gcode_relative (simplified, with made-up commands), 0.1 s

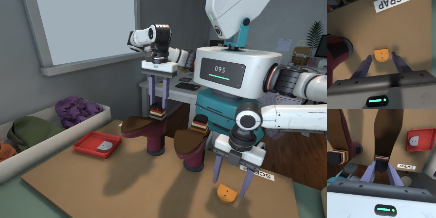R 395 -102 247, 0 0 -100, 35 -94 0, 45. L 367 232 63, 0 0 -100, -20 98 0, 76. Base. Camera 790 378 522, -60 -68 -43, -76 65 3

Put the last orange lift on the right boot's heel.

T1 G91 G1 X0.0 Y0.0 Z-2.0 A0.0 B0.0 C0.0 S29.7
T2 G91 G1 X0.2 Y-0.1 Z-3.7
